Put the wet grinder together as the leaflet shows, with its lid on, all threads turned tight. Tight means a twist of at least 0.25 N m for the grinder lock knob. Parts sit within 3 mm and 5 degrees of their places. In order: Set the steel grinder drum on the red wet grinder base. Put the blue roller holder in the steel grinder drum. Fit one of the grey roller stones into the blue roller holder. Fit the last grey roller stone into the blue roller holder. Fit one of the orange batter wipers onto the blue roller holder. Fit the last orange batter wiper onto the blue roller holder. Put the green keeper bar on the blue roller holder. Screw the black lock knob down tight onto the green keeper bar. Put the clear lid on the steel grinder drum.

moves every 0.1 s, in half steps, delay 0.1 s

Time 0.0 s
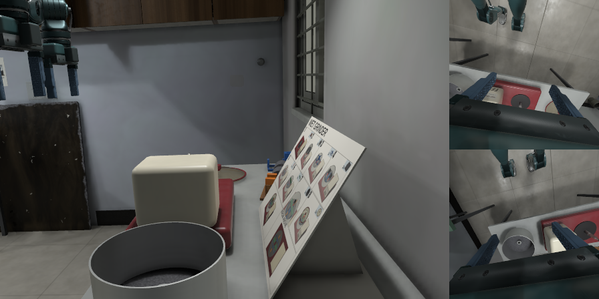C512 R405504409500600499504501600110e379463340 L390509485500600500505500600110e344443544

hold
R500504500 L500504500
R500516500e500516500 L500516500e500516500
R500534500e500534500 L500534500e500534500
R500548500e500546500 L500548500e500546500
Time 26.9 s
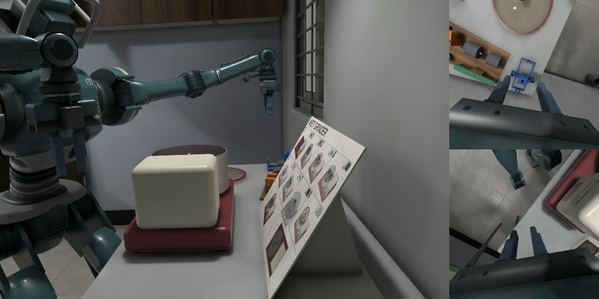C512 R424540408500600500568500573026e369490356 L538539593499600500494500600055e467506585

L503500503
L500500503500500500500
hold
L500500500
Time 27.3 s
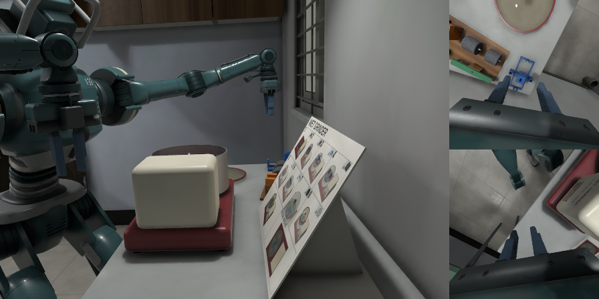C512 R424540408500600500568500573026e369490356 L539539594500600500491500600055e468506584

hold
hold
B499502498
B497507494
B494515488
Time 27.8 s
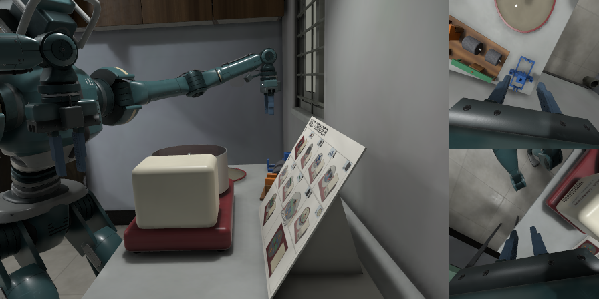C512 R423540408500600500569500573026e369490357 L539539593500600500492500600055e468506584

B490522481
B487528476
B486532473
B485534472
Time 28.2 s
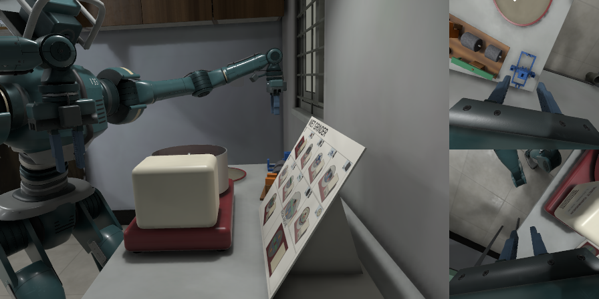C512 R420540416500600500573500569026e363490366 L546539594500600500497500600055e473506588

B485533472
B486531474
B488527477
B491521482
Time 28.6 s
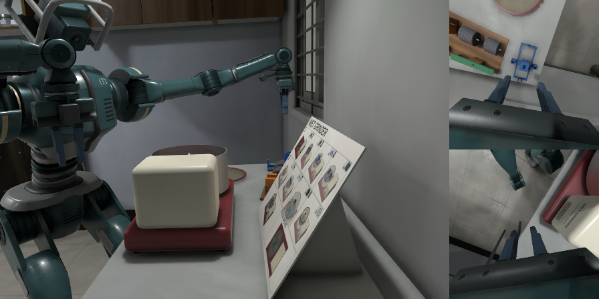C512 R415540428500600500578500563026e355490382 L555539595500600500505500600055e483506595

B494513488
hold
hold
hold
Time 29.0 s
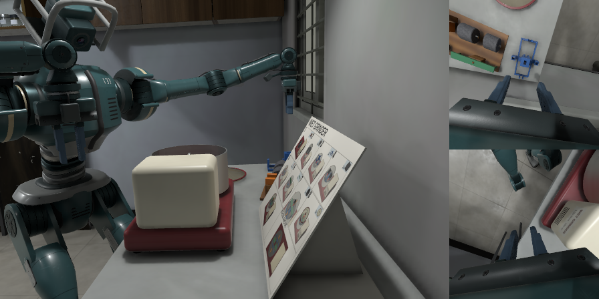C512 R414540432500600500580500560026e351490390 L559539595499600500508500600055e487506597

hold
hold
L500512500
L500526500
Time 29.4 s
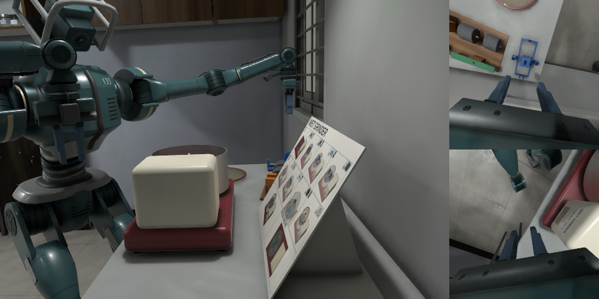C512 R414540432500600500580500560026e351490390 L559539595500600500508500600055e487506597

L501550501
L504570501
L506588500
L506594500
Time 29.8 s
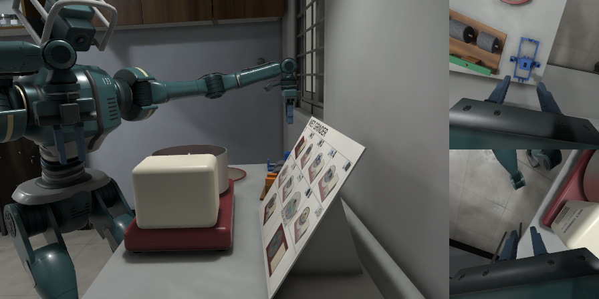C512 R414540432500600500580500560026e351490390 L559551595500600500508500600055e486509599

L503590500
L503580500
L501558501
L500534500
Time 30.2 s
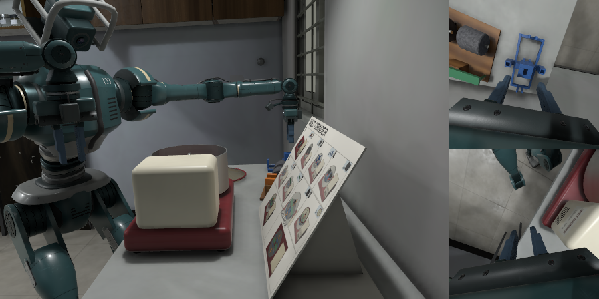C512 R414540432500600500580500560026e351490390 L560569595499600500508500600055e485514600

L500516500
L500506500
hold
hold
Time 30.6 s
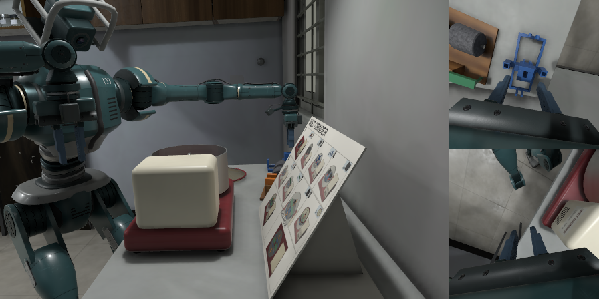C512 R414540432500600500580500560026e351490390 L560572595500600500508500600055e485515600

hold
L496514502
L493530502499498499500
L492548503
L495554503
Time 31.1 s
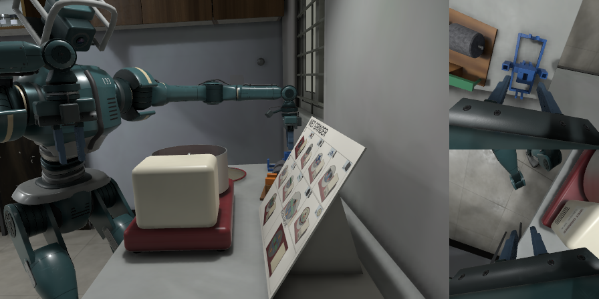C512 R414540432500600500580500560026e351490390 L559575595500600500508500600055e484516601

L497552500
L500538500
L500522500
hold
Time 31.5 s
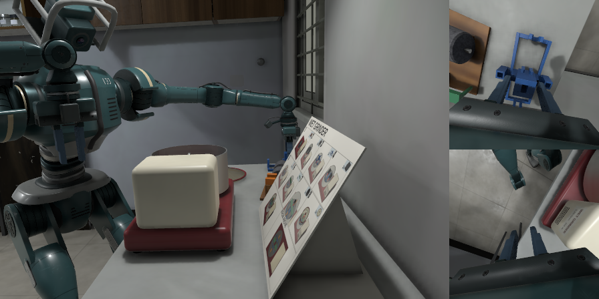C512 R414540432500600500580500560026e351490390 L558586596500600499508501600055e484518601

hold
L500498500501500499466
hold
hold
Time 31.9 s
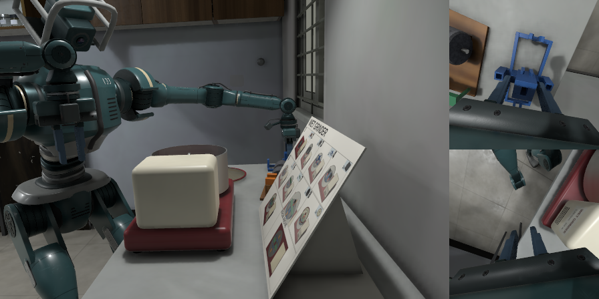C512 R414540432500600500580500560026e351490390 L558587596500600500508500600052e484518601

hold
hold
hold
hold
hold
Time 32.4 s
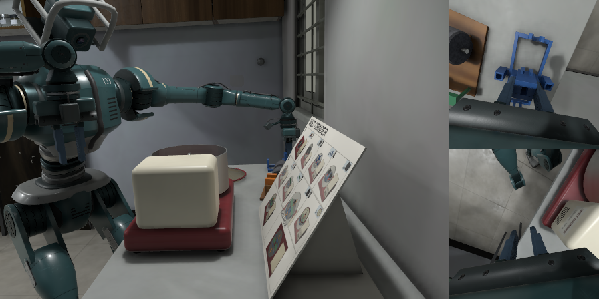C512 R414540432500600500580500560026e351490390 L558586596501600500508500600036e484518601

L500486500
L500468500
L496436496500502500500
L488414489500506500500
L470414468500514500500
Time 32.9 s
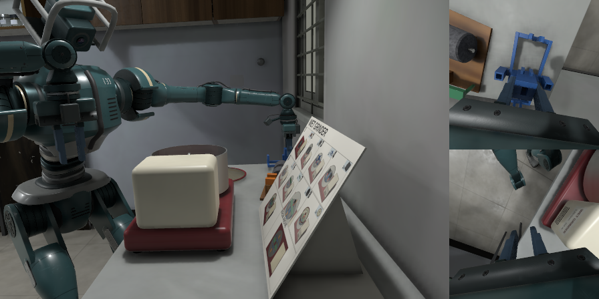C512 R414540432500600500580500560026e351490390 L558580595501600500508500600036e483516603

L450428445499524501500
L435444429499530501500
L429456423500534500500
L427464419500536500500
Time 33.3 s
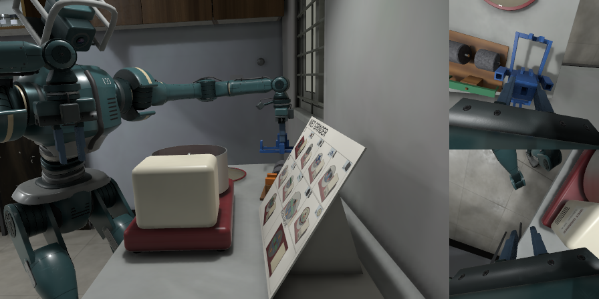C512 R414540432500600500580500560026e351490390 L549564585501600500523500597036e477512609

L427464419499536501500
L427464416499534501500
L426464418499534501500
L427462416499536501500
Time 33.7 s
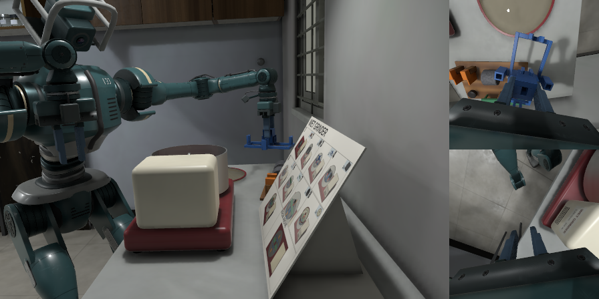C512 R414540432500600500580500560026e351490390 L534556569501600500547499588036e473511613

L429462421499536501500
L427464416499536501500
L426464418500536500500
Re501500501 L427464419500536500500e529496470
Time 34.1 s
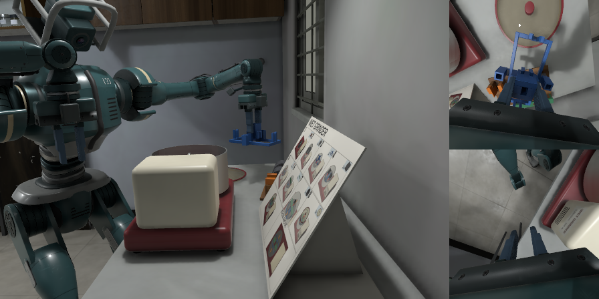C512 R414540432500600500580500560026e351490390 L519549552501600499567500574036e475511612

L427464419499536501500e536492462
L429466418499536501500e540492452
L427472416501536501500e546492442
L427478416500536500500
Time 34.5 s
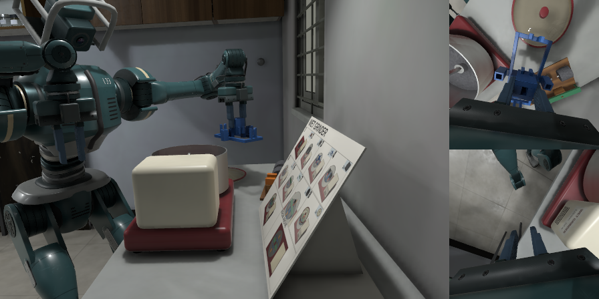C512 R414540432500600500580500560026e351490390 L504541535501600499584500554036e482510604

L424482417499536501500
L424488417499536501500
L426494415500536500500
L426498415500536500500e536478409
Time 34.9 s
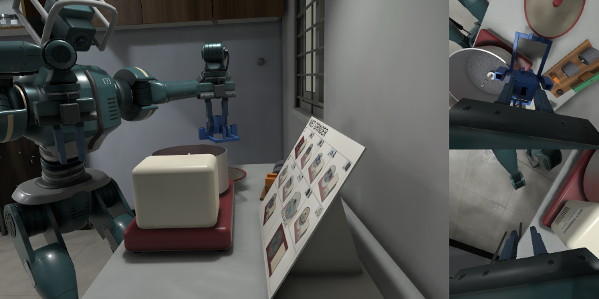C512 R414540432500600500580500560026e351490390 L488537517501600499595500530036e492508589

L426498418499536501500e527470406
L432500423499534501500e520474408
L441504431499530501500
L460512454500520500500
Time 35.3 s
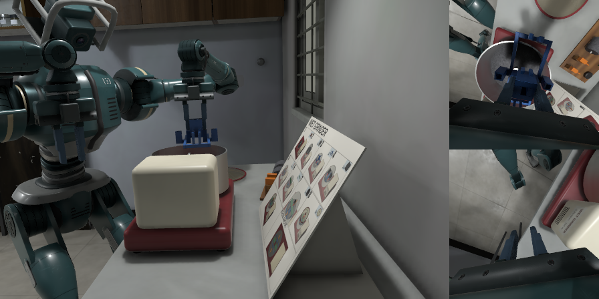C512 R414540432500600500580500560026e351490390 L473537500500600498600500504036e498503569

L480520480500510500500
L496516496
L501508499
L501502499
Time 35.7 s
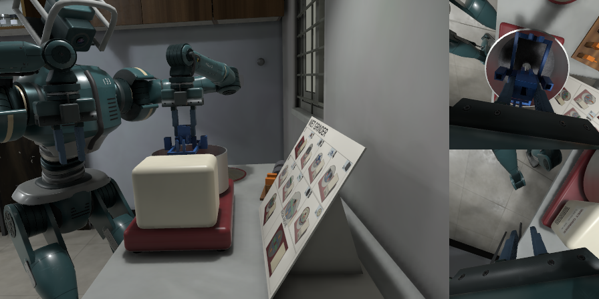C512 R414540432500600500580500560026e351490390 L467540494500600498600500494036e499504561

hold
hold
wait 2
L501508499
L504516496
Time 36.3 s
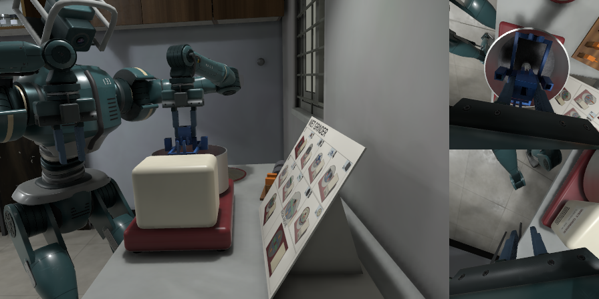C512 R414540432500600500580500560026e351490390 L468541494500600498600500495036e499504561

L508522494501500501500
L509522492
L507524495
L501526499
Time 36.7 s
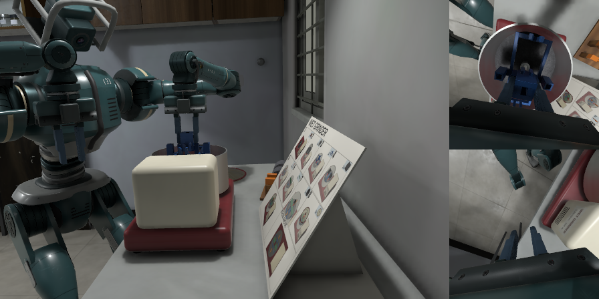C512 R414540432500600500580500560026e351490390 L469546493499600499600501495036e499506561

L500532500
L500538500
L500544500
L500546500
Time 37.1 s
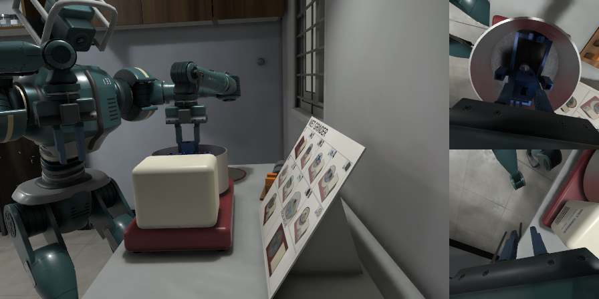C512 R414540432500600500580500560026e351490390 L469553493499600499600501495036e499510561

L500546500
L500542500
L500534500
L500526500
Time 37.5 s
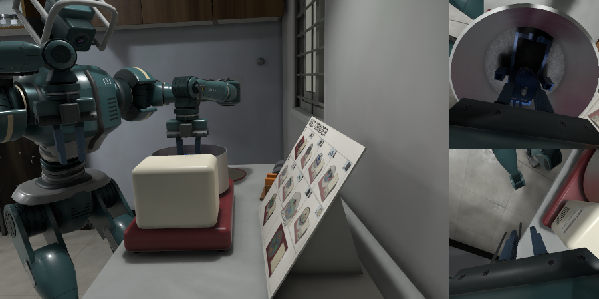C512 R414540432500600500580500560026e351490390 L469563493499600499600501495036e499515562

hold
L500502500
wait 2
L500502500500500500516
hold
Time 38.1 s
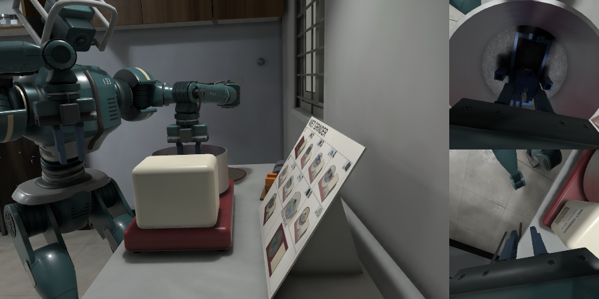C512 R414540432500600500580500560026e351490390 L469565493499600499600501495036e499516562

hold
hold
hold
hold
L500486500
